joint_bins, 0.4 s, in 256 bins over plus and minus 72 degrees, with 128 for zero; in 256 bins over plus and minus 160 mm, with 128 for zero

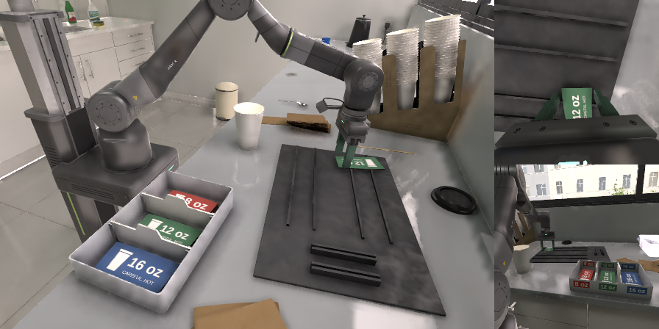R joints -16 55 53 0 72 -1, 706 116 35, 0 0 -100, -29 96 0, 67. Torso joints 450. Base. Camera 630 -626 448, -22 80 -55, 96 29 4

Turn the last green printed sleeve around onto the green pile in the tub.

128 129 129 128 126 128 148 128 128 128 128
